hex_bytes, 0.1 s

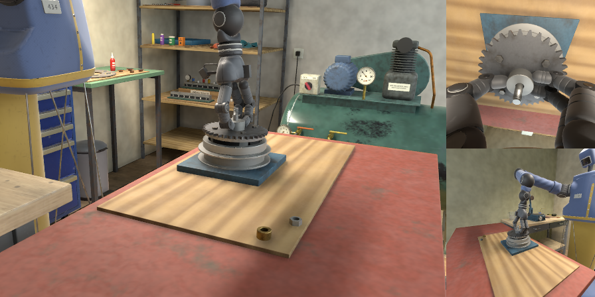R 38 264 1056, 10 98 -15, 41 10 91, 38, tips 0 -33 159, 15 29 155, -15 28 159. Camera 374, 1 29 96, 100 -3 0

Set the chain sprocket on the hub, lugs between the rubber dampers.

80180280171F7FD80ED9780080080080080080D800800800
